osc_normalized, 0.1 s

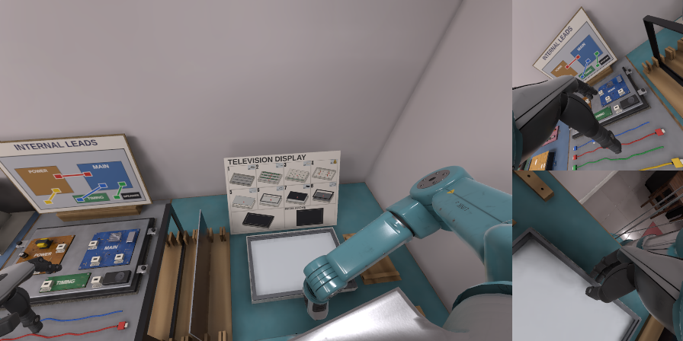R 224 -242 59, 59 -15 -79, -77 19 -61, 18, tips 15 30 125, 24 63 126, 6 64 125. L 375 347 246, 0 0 -100, -100 0 0, 96, tips 15 12 123, 21 -106 124, 4 -106 125. Base. Head -20 45. Camera 96 -28 751, 67 -25 -70, -35 -94 0

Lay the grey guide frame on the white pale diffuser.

[0.012, -0.001, -0.001, 0.007, 0.043, 0.001, 0.62, 0.000, 0.000, 0.000, 0.000, 0.000, 0.000, 0.000, 0.000, 0.000, 0.000, 0.000, 0.000, 0.000, 0.000, 0.000, -1.00, 0.000, 0.000, 0.000, 0.000, 0.000, 0.000, 0.000, 0.000, 0.000, 0.000, 0.000, 0.000, 0.000, 0.000]
